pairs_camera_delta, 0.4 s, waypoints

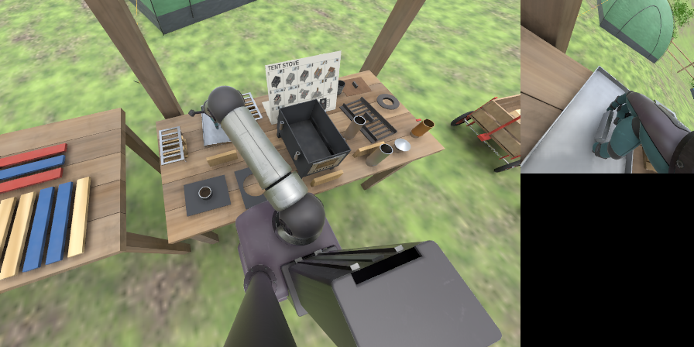R -253 -301 1010, 0 43 90, -20 -88 42, 44, tips 15 6 124, 15 86 125, 6 44 74, -10 40 66, -21 39 60. Base. Camera 801, 0 -44 -90

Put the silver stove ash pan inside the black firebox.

position x=+0 y=+0 z=+0 grip=-22 thumb thumb_x=+0 thumb_y=+11 thumb_z=+0 index index_x=+1 index_y=-12 index_z=+0 middle middle_x=+0 middle_y=+0 middle_z=-1 ring ring_x=+0 ring_y=+0 ring_z=-1 little little_x=+1 little_y=+0 little_z=-1 | base forward=+0 left=+0 turn_left=+0.0
